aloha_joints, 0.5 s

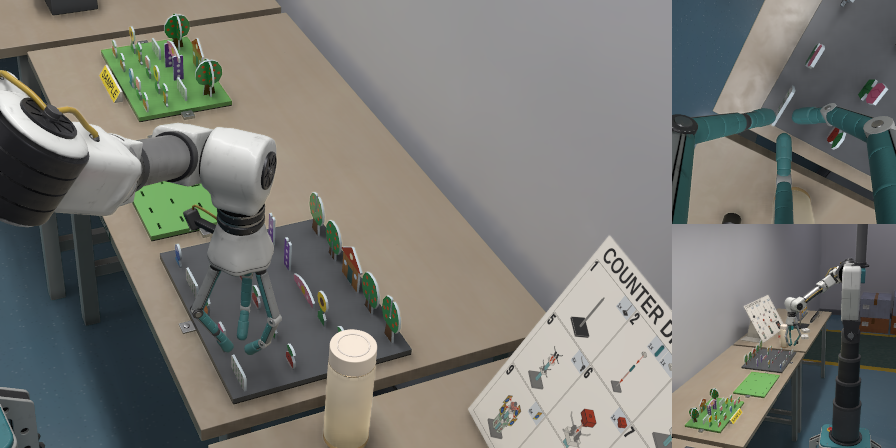R joints 40 76 -76 113 63 -63 48, 398 -438 71, 0 0 -100, 99 -10 0, 19, tips 0 -16 199, 14 8 199, -13 8 199. Torso joints 469. Base. Camera -99 -1442 1124, 43 67 -60, 86 -50 5
[0.696, 1.334, -1.334, 1.979, 1.106, -1.101, 0.840, 0.11, 0.000, -0.016, 0.199, 0.014, 0.008, 0.199, -0.013, 0.008, 0.199, 0.469, 0.000, 0.000, 0.000]

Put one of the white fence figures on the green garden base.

[0.669, 1.300, -1.347, 1.929, 1.079, -1.065, 0.837, 0.11, 0.000, -0.016, 0.199, 0.014, 0.007, 0.199, -0.013, 0.008, 0.199, 0.469, 0.000, 0.000, 0.000]
